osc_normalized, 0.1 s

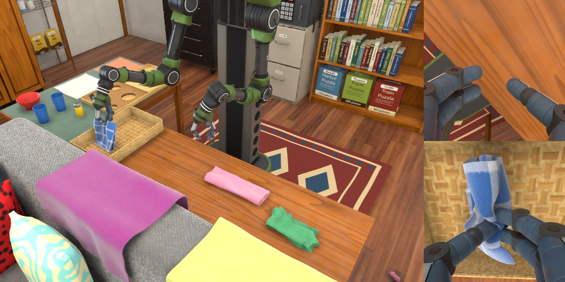R 619 -312 128, 5 0 -100, -100 -7 -5, 0, tips 0 -6 144, 12 8 146, -12 7 146. L 434 147 116, 0 0 -100, 75 -66 0, 26, tips 0 22 145, 12 -21 146, -12 -21 147. Base. Camera 1440 944 1065, -64 -48 -61, -59 81 -2

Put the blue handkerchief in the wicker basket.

[-0.131, -0.002, -0.056, 0.005, -0.077, -0.013, 1.00, 0.000, 0.000, 0.000, 0.000, 0.000, 0.000, 0.000, 0.000, 0.000, 0.000, 0.000, 0.000, 0.000, 0.000, 0.000, 0.59, 0.000, 0.000, 0.000, 0.000, 0.000, 0.000, 0.000, 0.000, 0.000, 0.000, 0.000, 0.000]
